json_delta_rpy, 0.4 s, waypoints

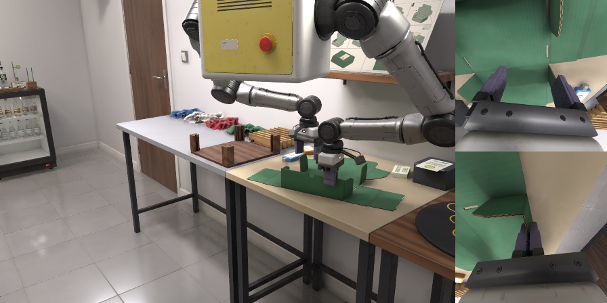R 254 -94 62, 0 0 -100, -100 -1 0, 3. L 375 43 106, 0 0 -100, 31 95 0, 83. Base. Camera -901 -558 540, 76 58 -29, 60 -80 -4

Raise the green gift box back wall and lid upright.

{"right": {"position": {"x": -0.2, "y": -0.9, "z": -8.0}, "rotation": {"roll": -0.2, "pitch": 0.0, "yaw": -0.1}, "grip": 0.02}, "left": {"position": {"x": 30.2, "y": 21.0, "z": 14.7}, "rotation": {"roll": -0.1, "pitch": 0.0, "yaw": -31.0}}, "base": {"forward": 0.1, "left": 0.0, "turn_left": 0.0}}
